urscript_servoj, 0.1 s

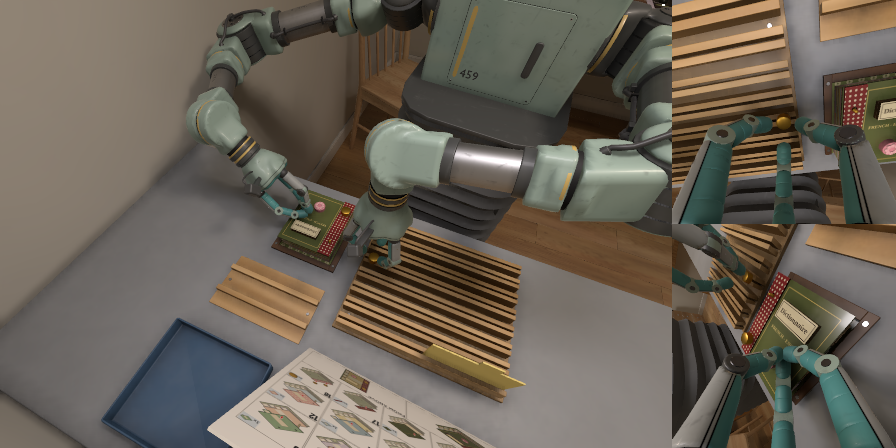R joints 46 66 -54 103 -86 81 -95, 418 -245 50, -5 74 -67, 5 -67 -74, 0, tips 0 -9 147, 7 3 147, -6 3 146. L joints 95 3 -102 92 -114 94 -6, 449 -70 69, 0 0 -100, 41 -91 0, 30, tips 0 23 146, 21 -12 147, -20 -11 147. Torso joints 312. Base. Camera 770 4 588, -53 -26 -81, -47 88 2
servoj([0.8020, 1.1490, -0.9496, 1.7958, -1.4990, 1.4111, -1.6618]) # right
rq_move(255) # right
set_thumb([0.000, -0.009, 0.147]) # right
set_index([0.007, 0.003, 0.147]) # right
set_middle([-0.006, 0.003, 0.146]) # right
servoj([1.6564, 0.0441, -1.7771, 1.6008, -1.9833, 1.6345, -0.0993]) # left
rq_move(200) # left
set_thumb([0.000, 0.023, 0.146]) # left
set_index([0.021, -0.012, 0.147]) # left
set_middle([-0.020, -0.011, 0.147]) # left
set_torso([0.312])
set_base([0.000, 0.000, 0.0000])

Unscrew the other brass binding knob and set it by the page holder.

servoj([0.8010, 1.1484, -0.9500, 1.7949, -1.4992, 1.4100, -1.6629]) # right
set_thumb([0.000, -0.006, 0.145]) # right
set_index([0.003, 0.001, 0.145]) # right
set_middle([-0.002, 0.001, 0.144]) # right
servoj([1.7163, -0.0102, -1.8083, 1.6017, -1.9033, 1.5882, -0.6270]) # left
rq_move(201) # left
set_middle([-0.019, -0.011, 0.146]) # left
set_base([0.000, 0.000, -0.0001])
